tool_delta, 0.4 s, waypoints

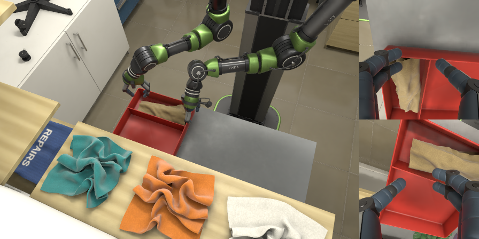R -267 1016 701, -2 100 -2, 100 2 7, 40, tips 0 -29 145, 12 28 146, -12 28 146. L -24 1047 594, -1 100 -2, -37 -2 -93, 50, tips 0 34 145, 12 -33 146, -12 -33 146. Base. Camera 1183, -7 88 48, 100 8 0

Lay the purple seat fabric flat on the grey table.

R423560500508489471501t500500500i500500500m500500500 L579531486490500497490t500492499i500506500m500506500 B500500500
